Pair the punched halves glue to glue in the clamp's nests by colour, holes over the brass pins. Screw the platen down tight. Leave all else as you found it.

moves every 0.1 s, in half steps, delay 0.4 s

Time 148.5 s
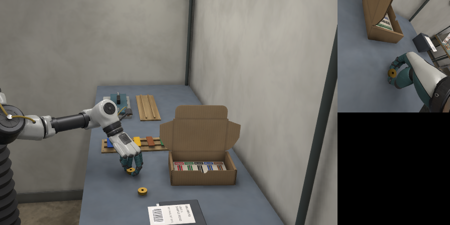C522 R470657510500600500581500441023t515527624i524565626m506565625r491540558l479540553e381605481

R479476598501452502500t501510498i499495499m500496499
R477490611501446502500t502515496i498493498m500494498r500501499l500501499
R475496616500444500500t502518495i498491497m499492497r500501498l500501498
R475500616502444499500t502516496i498491498
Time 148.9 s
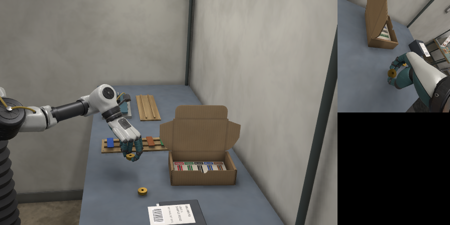C522 R470644513500600500584500446024t515526624i524565625m506566625r490542558l478541553e384600476

R475500616502442499500t501515496r500501498l500501498
R476500614500444500500i499492498m500493498
R476500614500444500500t501513497m501494498
R476500614500444500500t501511497i499493498m501495498
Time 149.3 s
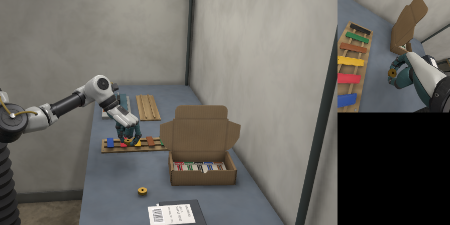C522 R465641534499600499598500478022t515528624i524565625m506565625r490542558l478541553e381608486

R474500615502444499500t500510498i499494499m500496499
R474498615502444499500t500508498i499495499
R475498612500444500500i499495499m500497499
R475498612500444500500t501506499i499496499m500497499
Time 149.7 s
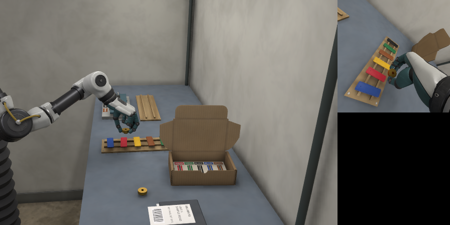C522 R460641557500600500598500518022t515528624i524565626m506565625r490543556l478542551e377617503

R474500615500444500500t501505499i500497499m500498499l501499501
R473500613502444499500t500504499r500499501
R474498615502444499500t500504499m500499499r500499502l501499502
R475498612500444500500t500505499
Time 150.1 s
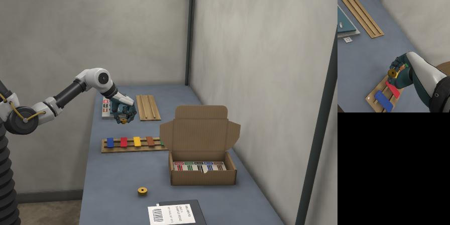C522 R455640583500600499581501558023t515527624i524565626m506565625r490543556l478542551e376619526

R476498614500444500500t501508498m500497499
R475498612500444500500t501510498i499495499m500496499r499500499l500500499
R476498609502444499500t501511498
R476498607502446499500i499494498m500495498r500501498l500501498
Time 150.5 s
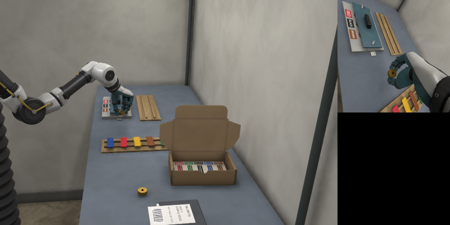C522 R450640603500600500557500582024t515526624i524565626m506565625r490542557l478541552e376616539

R480500584502458499500
R486498549500476500500t500507499m500496499r500501499
R493502516t500506498i499496499m500497499
Rt500506499m500498500l500500501
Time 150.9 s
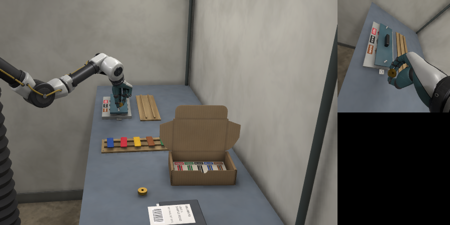C522 R445640629500600500515500599023t515528624i524565626m506566625r490542557l478541552e381601561

R499500498502500499500t501505499i499497500r500499501l501499501
Rt501506499r500499502l501499502
hold
Rt500504499i499497499m500498499r500500502
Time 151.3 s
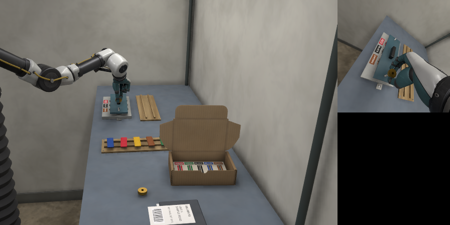C522 R442640638500600499500501600023t515527624i524564625m506565625r490543556l478542551e382595566

Rt500503499m500499499r500499502l500499502
Rt500502499i500498499r500499502
Rm500499500r500499502l500499502
Rt501507498i500497499m500498499
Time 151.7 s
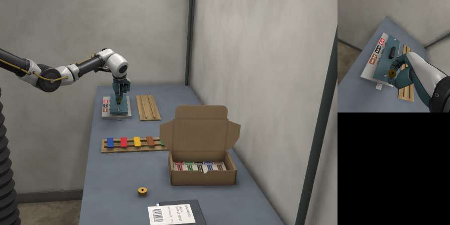C522 R443640638500600500500500600024t515527624i524565626m506565625r490542558l479541553e383595566

Rt501512498i499495499m500496499r500500499l501501499
Rt501515496i499493498m500494498r500501498l501501498
R497500499t501516496i499492498m500493498r500501497
Rt501513497l500501498
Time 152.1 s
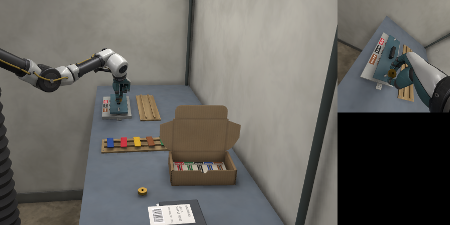C522 R443640638500600500500500600024t515526624i524565625m506565625r490541561l478540555e383595566

Rt501511498i498493498m500494498r500501497
Rt501509498i498494498m500495498l500501498
Rt501508499i499495499m500497499
R497502499t500505499i500497499m500498499
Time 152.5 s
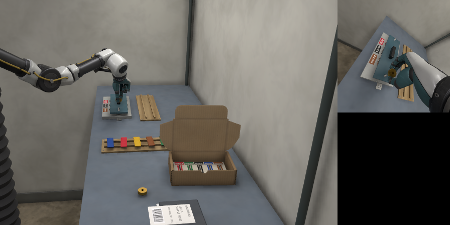C522 R443640638500600500500500600022t515528624i524565626m506565625r490542559l479541554e383596566

R497512499t500504499m500499499r500500502l500499501
R498522501499500503500t500503499i499498499r500499503l500499503
R498528501t500502499i499498500m500499500r500499504
R498524501t500506499m500498500l501499503
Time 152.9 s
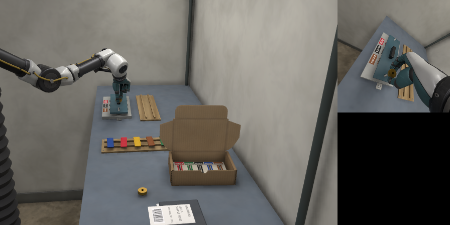C522 R443640638500600500500500600023t515527625i524565625m506565625r490543556l478542551e383596566

R496522500t501510498i499495499m500497499r500500501l501500501
R496516502t501512497i499494498m500495498r499501498l500500499
R496510502501500502500t501509498m500496498l500501498
R498506501t500507499i499496499m500497499r500501497
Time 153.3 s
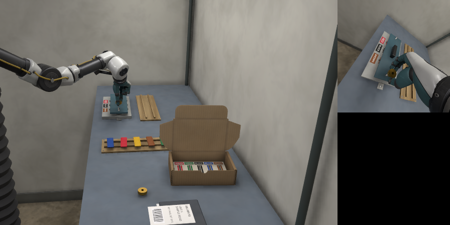C522 R443644638498600500500500600024t515526624i524565626m506565625r490542560l478541554e383595566

R499508498l500501498
R497508499
R498506501t500506498i500496499
Rt500504499i500497499m500498500r500499501l501499501
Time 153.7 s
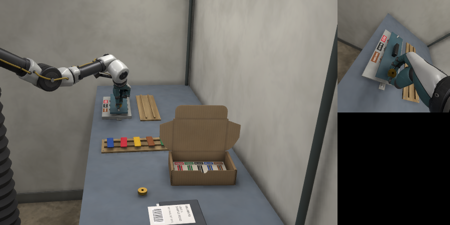C522 R442647638498600500500500600023t515527624i524565625m506565625r490542558l478541553e383594566

Rt500503499m500499500r500499502l501499502
Rt500505499r500499503
Rt500506499m500498499
R497502499t501507499m500497499r499500500
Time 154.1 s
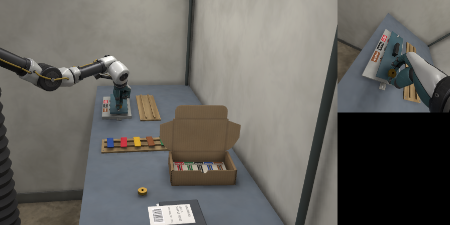C522 R443648638498600500500500600023t515527625i524565626m506565625r490543557l478542552e383594566

R497506499
R497510499i499496499r500501498l500500499
R497510499t500506499
R498506501499520498500t500505499i499497499r500500499
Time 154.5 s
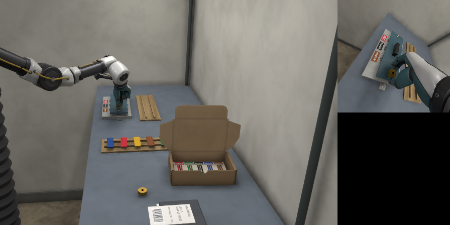C522 R443648638498600500500500600024t515526624i524565625m506566625r490542560l479541554e384594566

R497504499499554498500t500504499m500498499r500499501l500500501
R496504500500580500500t500503499
R496504500500594500500t501504499i500497500r500500502l501500502
R498504501500592500500i500498500m500498500r500500501l500500501
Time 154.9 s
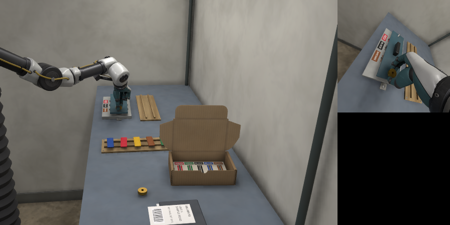C522 R443649638498600500501500600023t515527625i524565625m506565625r490542558l478541553e383595566

R497504499499558498500t501501500i500499500m500499500r500500499l500500499
R496504500499524498500t500499500i500502500m500501500
Rt500497500i500504500m500503500l500500499
Rm500503500
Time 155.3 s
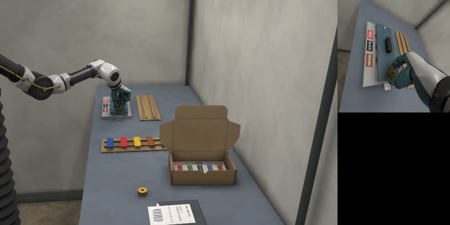C522 R443650638498600501553500585024t514526624i524565625m506566625r490542560l479541554e370605566

hold
Rt501499500r500500501l500500501
Ri500501500r500499503l501499503
R506500499t501500500r500498503l501499504
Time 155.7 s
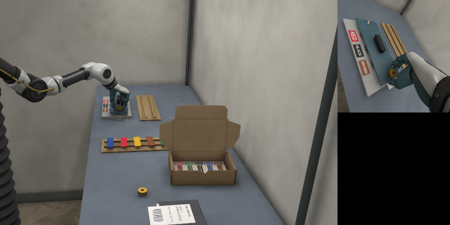C522 R442650638498600501567500574027t514525624i524567626m506567625r490541559l478541553e368606567

R528498494499500498500r500498503l501499504
R537498496498500496500r500499503l500499503
R496498525498498496500l500500502
R445500549
R425498525t503504500r500501501
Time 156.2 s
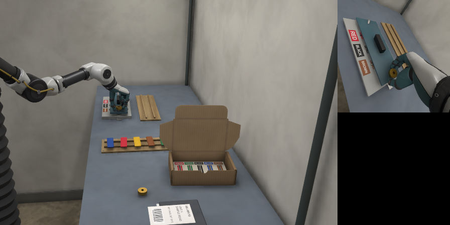C522 R443650638498600501567500574031t515523624i524569626m506569625r490540562l479540556e370605567

R447498479t506508500r500501501
R505504435t501503500r500501501
R556502435500498500500t500500499r500500501
R576506467t499499500
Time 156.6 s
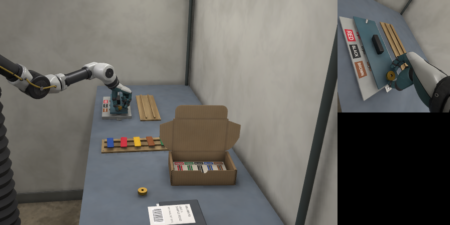C522 R443650641500600500566500575037t510517625i524570626m506569625r490539564l478539559e369603569

R552506515i497494499m499489497
R489500559500500500500i498495499m500498499
R440498565500498500500l500500501
R425502525500498500500m500502501
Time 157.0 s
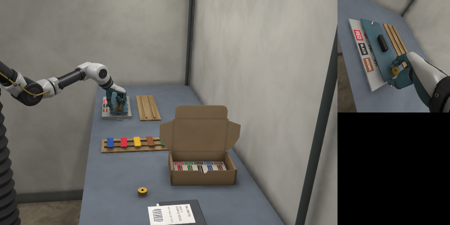C522 R441649635500600501565499576037t515525624i526575626m507578627r490540565l478539559e366609564

R447500479t507507500i500501500
R508504436
R556500435500498500500t501501500
R574504468m498492498
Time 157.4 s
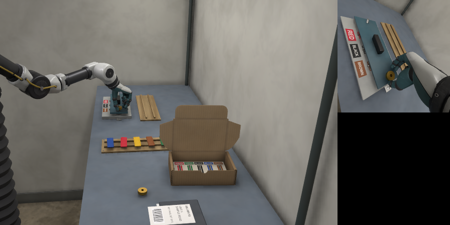C522 R443650641500600500565500576037t509517625i523569625m506569625r490540566l478539559e369603569

R550506516i498493499m499490497
R490502560500500500500i499494499m500498499
R440500565500498500500i500498500
R422500525m500501501
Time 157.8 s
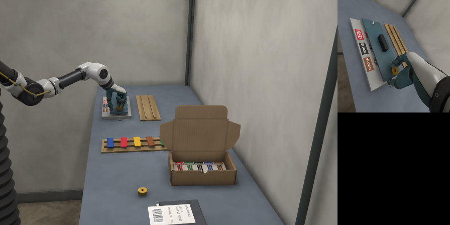C522 R441649635500600501564499577038t516524625i525577626m507578627r490540566l478539560e366609564

R446500477t507508499i500501500
R510504435500500500500t501502499
R558502436500498500500
R577504469t499499500m498492498
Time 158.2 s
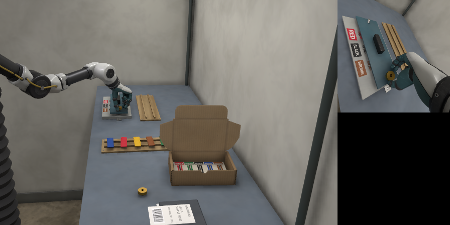C522 R441650642500600500563501578035t512520625i523569625m506569625r490540566l478539560e366605569

R552506515i499493499m499489497
R487500560500498500500m500498499
R437500564
R423500522
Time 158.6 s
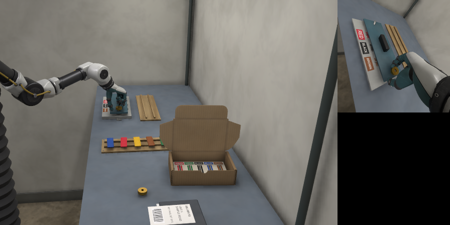C522 R443650634500600500562500578037t515524624i525578626m507574626r490540566l478539560e370607564

R448500476t507508500i500500501
R510502435500500500500t502503500
R560502439500498500500
R578504471t499500500
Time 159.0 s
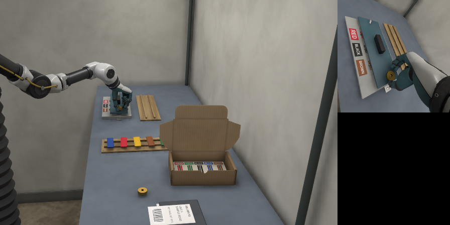C522 R440650642500600500561501579035t512520624i524569625m506569625r490540566l478539560e366605569

R553506517i498494499m498489498
R486502558500498500500m500498500
R436500563
R422502520t503501500m500502500
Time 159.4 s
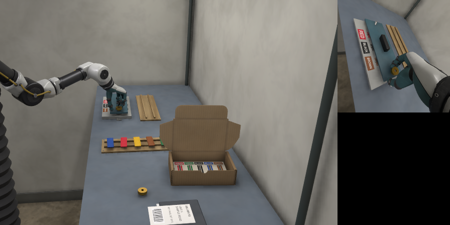C522 R441649635500600501561499580037t516524624i526575627m507578627r490540566l478539560e367609564

R446500477t508507500m500501500
R511502437500500500500t503502500
R560502439500498500500t501501500
R579504473t499500500
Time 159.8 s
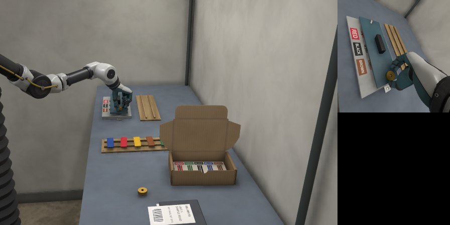C522 R440650642500600500560500580035t511520625i524569626m506569625r490540566l478539560e366605569

R551506518m499489498
R486500558500500500500m500498500
R435500561500498500500
R421502518t503501500
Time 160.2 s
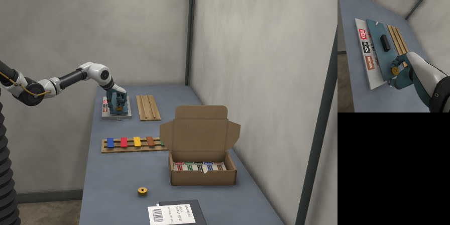C522 R441650635500600501559499581038t516524624i526575626m507578627r490540566l478539560e367609564

R447500474t508508500m500501500
R513502436500500500500t502503500
R563500440500498500500t500501500
R578504475m498492498
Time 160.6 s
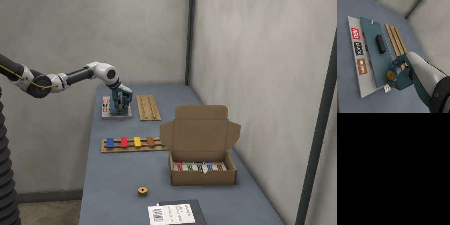C522 R443650641500600499559501581037t509517625i524569626m506569625r490540566l478539560e370603569

R560506513m498489498
R527500528500500500500m500498500
hold
hold
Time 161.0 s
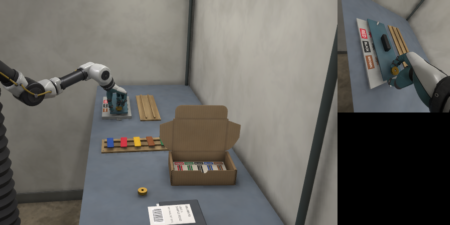C522 R441650635500600501557499582038t516524625i526576626m508578627r490540566l478539560e368608563

Rm500501500
R498502501
R474502519
R436502545500498500500
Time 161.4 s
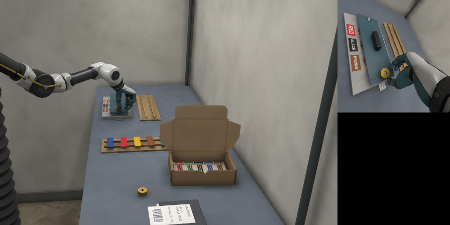C522 R449650637500600499557500582030t515524625i524569626m506569625r490540566l478539560e375601567

R417502532
R426500495t508504500
R482500451t505505500
R545502432500498500500t501501500
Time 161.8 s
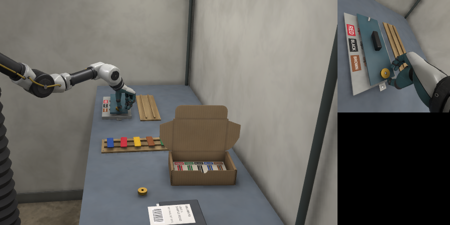C522 R448650638500600500557500582031t515524625i524569626m506570625r490540566l478539560e374601567

R577502458
R572506502m498488498
R516504541498500501500m499495499
R453498565m500499500
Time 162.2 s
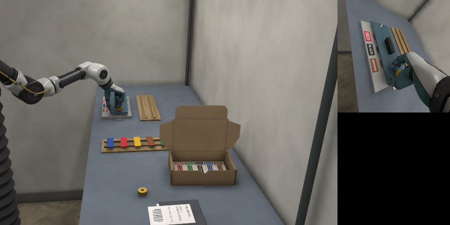C522 R436650638500600500556500583033t515523625i524569626m507572626r490540566l478539560e364609565

R421500539500498500500
R428500494502498499500
R484502450t503505500
R546502434t501501500
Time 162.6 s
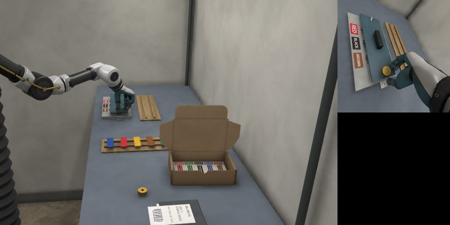C522 R447651638500600499555501583032t512522625i524570626m506569625r490540566l478539560e372602568

R578502459
R573504501498500501500m497488497
R518504540498498501500
R453498565m500499499
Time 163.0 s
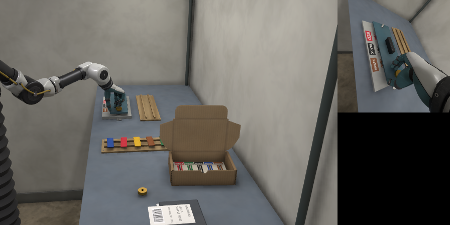C522 R437650637500600501554499584034t515524625i524569626m508577627r490540566l478539560e367609564

R420502537m500501500
R428500494
R485502449t503505499
R547502435500498500500t500502500
